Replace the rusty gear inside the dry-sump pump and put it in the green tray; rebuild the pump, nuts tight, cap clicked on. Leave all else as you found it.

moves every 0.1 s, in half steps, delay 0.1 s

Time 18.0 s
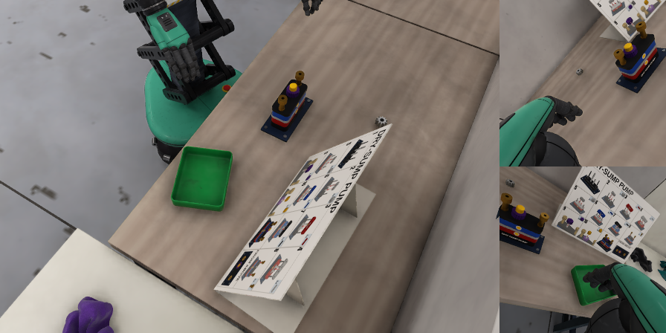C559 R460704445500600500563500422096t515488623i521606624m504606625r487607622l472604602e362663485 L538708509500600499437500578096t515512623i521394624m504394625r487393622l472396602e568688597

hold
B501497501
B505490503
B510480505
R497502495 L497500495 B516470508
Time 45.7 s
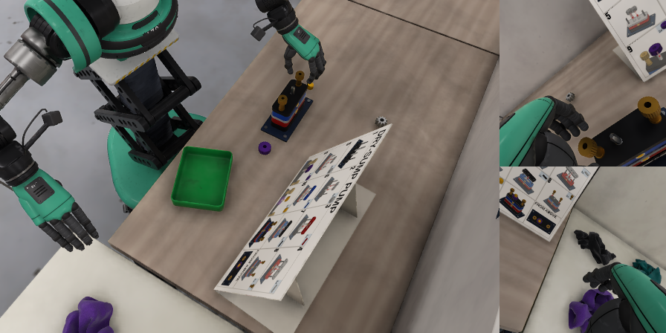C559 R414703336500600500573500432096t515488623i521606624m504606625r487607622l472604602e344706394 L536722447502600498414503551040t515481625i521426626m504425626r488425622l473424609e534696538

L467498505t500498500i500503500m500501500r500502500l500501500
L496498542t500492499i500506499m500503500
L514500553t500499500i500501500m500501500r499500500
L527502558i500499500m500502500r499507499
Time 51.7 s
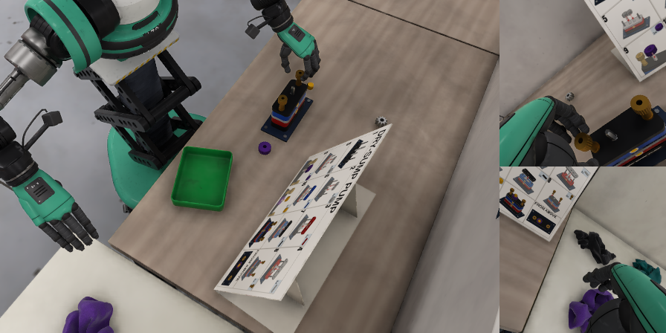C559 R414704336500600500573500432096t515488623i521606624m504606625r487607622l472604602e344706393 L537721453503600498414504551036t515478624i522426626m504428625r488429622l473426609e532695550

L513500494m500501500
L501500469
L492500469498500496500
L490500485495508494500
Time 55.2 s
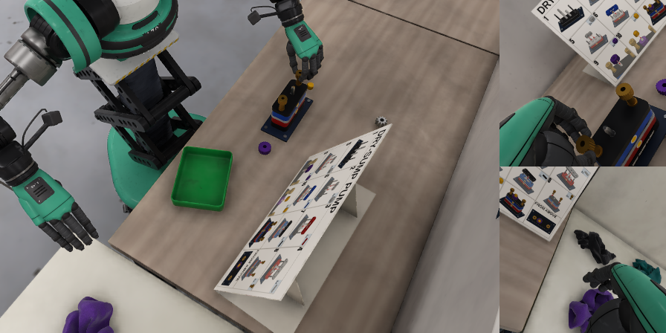C559 R414704336500600500573500432096t515488623i521606624m504606625r487607622l472604602e344706393 L538721451506600495427507568016t516468624i521436626m504437625r487442622l472440609e532695553

L503496496499378498500t501483494e525504371
L503496496499390498500e516478380
L500496496502408499500e507432404
L501498497502422499500e497390428
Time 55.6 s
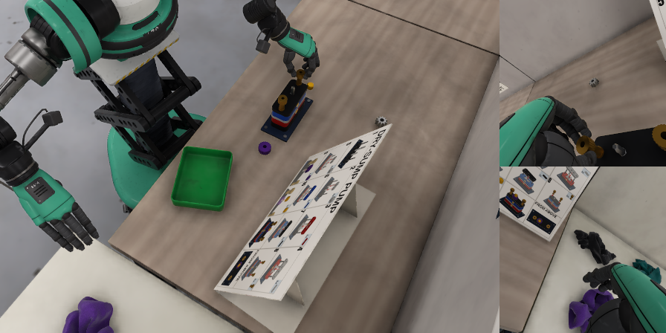C559 R414704336500600500573500432096t515488623i521606624m504606625r487607622l472604602e344707393 L539721450508600500400508499016t516468624i521437626m503438626r487443622l472441609e535691531

L502498499502418499500e484366434
L503498501500402500500e469366420
Re500502500 L505494502500404500500e461396421
L504494500502438499500
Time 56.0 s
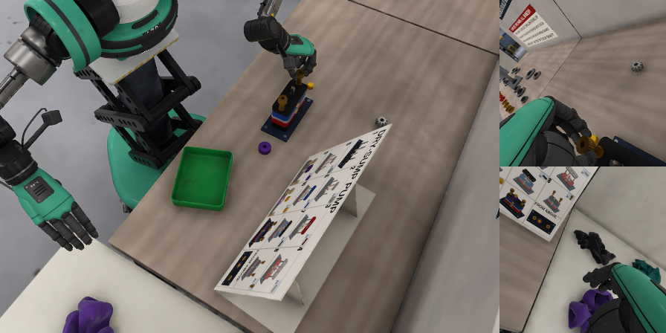C559 R414704336500600500573500432096t515488623i521606624m504606625r487607622l472604602e344706394 L539721450507600504419508442016t516468624i521437626m503438626r487443622l472441609e530666516

hold
hold
hold
L500490500500502500500e495484503
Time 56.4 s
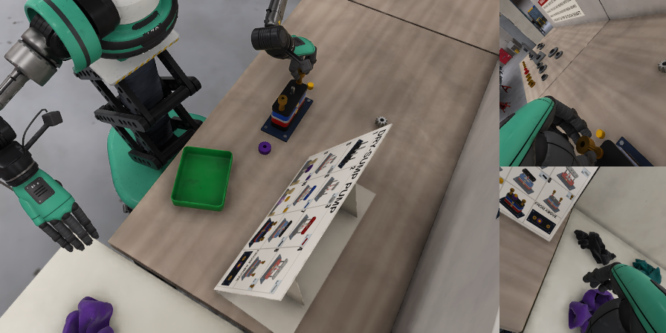C559 R414704336500600500573500432096t515488623i521606624m504606625r487607622l472604602e344706393 L539720451506600506426508434016t516468624i521437626m503438626r487443622l472441609e529665514

L500482500500504500500t500483494m501507497e493476508
L506480504500510500500e493474512
L512486507500516500500e495478518
L522490509500524500500e496476529
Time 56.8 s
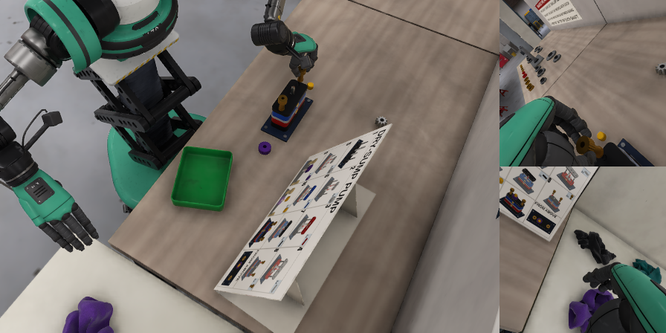C559 R414704336500600500573500432096t515488623i521606624m504606625r487607622l472604602e344706393 L540717451507600505422508438016t515468624i521437625m504438626r487443622l472441609e527660516

L529494510500530500500e496476539
L535502512500534500500e502488546
L538506515500536500500e507500552
L538512515500538500500
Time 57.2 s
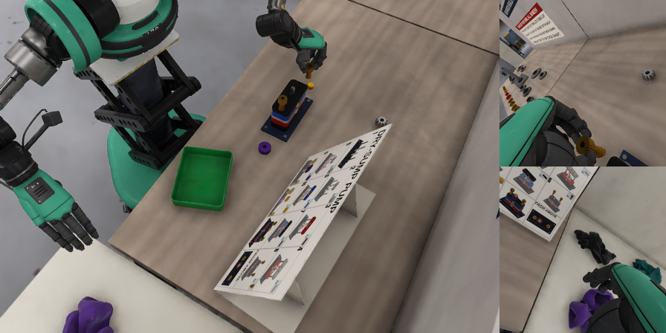C559 R414704336500600500573500432096t515488623i521606624m504606625r487607622l472604602e344706393 L547717453508600504410508457016t515469624i521437625m504438626r487443622l472441609e528657524

L535518514500540500500
L533524513500540500500
L530528512498540501500
L526532512498538501500
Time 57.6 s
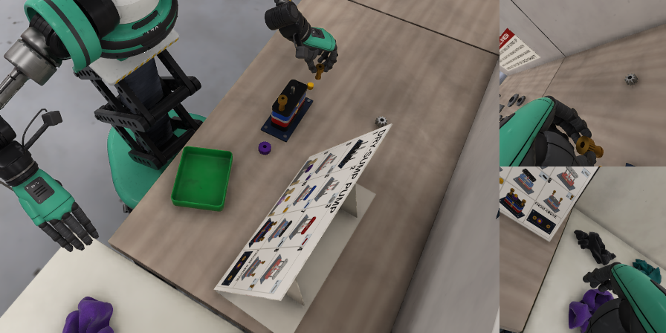C559 R414704336500600500573500432096t515488623i521606624m504606625r487607622l472604602e344706394 L554722456508600502402508484016t515469624i521437625m504438626r487443622l472441609e530661535

L522534509500538500500
L519536507500538500500
L516538506499540498500
L512540507497540499500
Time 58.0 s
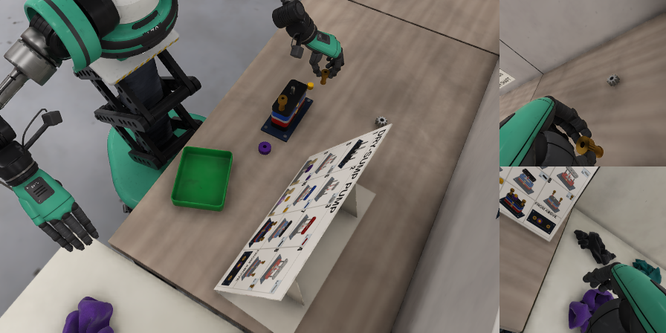C559 R414704336500600500573500432096t515488623i521606624m504606625r487607622l472604602e344706394 L559729457509600500401509511016t515469624i521437625m504438626r487443622l472441609e531667544

L510542506498540501500
L507542506498538501500e499542540
L504540503500536500500e499540536
L501536502500532500500
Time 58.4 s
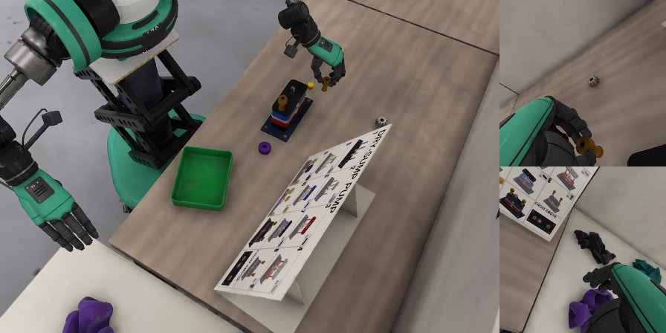C559 R414704336500600500573500432096t515488623i521606624m504606625r487607622l472604602e344706393 L560738458508600497407508537016t515469624i521437625m504438626r487443622l472441609e530675553

L503530501500528500500
L501528502498520501500
L501524502498512501500
L498514501
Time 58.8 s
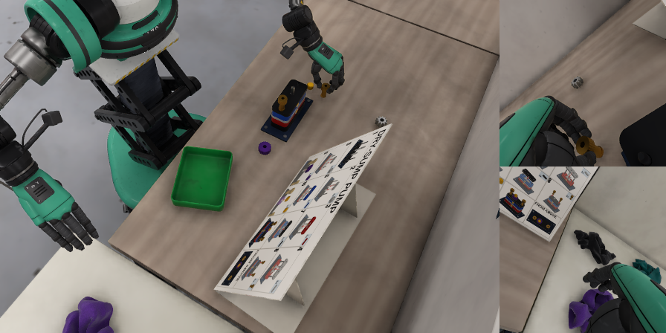C559 R414704336500600500573500432096t515488623i521606624m504606625r487607622l472604602e344706393 L561744458507600496414508550016t515469624i521437625m504438626r487443622l472441609e530678556

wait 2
L501504502
hold
Lt500491498i499506498m500504498
L500504500500500500500t500500501i500501500m500501500
Lt500501500i500499500m500499500r500499500l500499500
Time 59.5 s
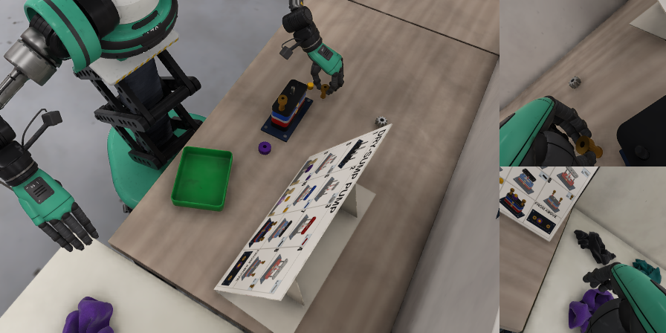C559 R414704336500600500573500432096t515488623i521606624m504606625r487607622l472604602e344706393 L560744458508600496414509551017t515469624i521437625m504438625r487443622l472441609e530678556

L500502500t500501500i500498500m500498500r500498500l500498500
L500492500t500502499i500498500m500497500r500497500l500497500
L500474500t500503500i500497500m500497500r500496500l500496500
L500450500t500509500i500492500m500491500r500487500l500488500
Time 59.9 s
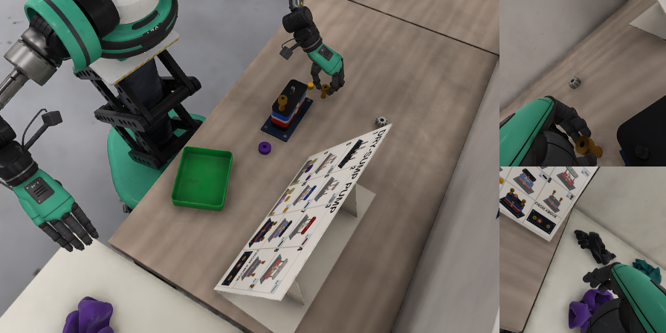C559 R414704336500600500573500432096t515488623i521606624m504606625r487607622l472604602e344706393 L561743458508600496414509551022t515471624i521435626m504435626r487441622l472439609e530678557

L497428499t500511501i500489500m500488500r500483500l500486500
L485420487501498502500m500491500l500488500
L463420469t500505500l500491500
L443428450504500503500
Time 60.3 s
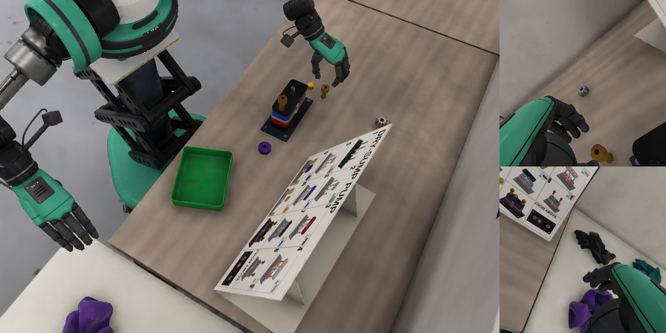C559 R414704336500600500573500432096t515488623i521606624m504606625r487607622l472604602e344706393 L559730456507600496414508550043t515482625i521424626m504424626r487424622l472425609e529674556

L430438436e507450435
L422450429502500504500e504448420
L417460428502500504500e500452416
L417466428502500504500e497460415
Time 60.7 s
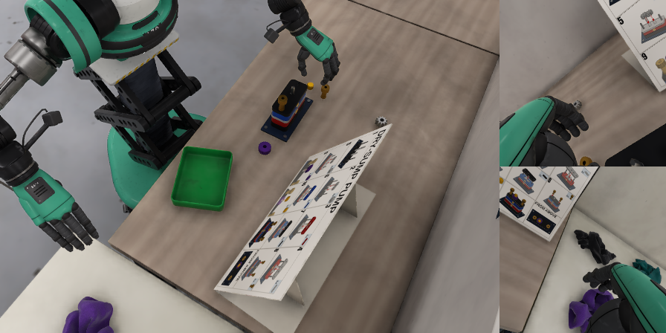C559 R414704336500600500573500432096t515488623i521606624m504606625r487607622l472604602e344706393 L544718444505600497414506551044t515483624i521424626m504424626r487423622l472421609e530664541

L421474431e493466415
L434484440501500502500e492476426
L452502459e492486446
L471518476
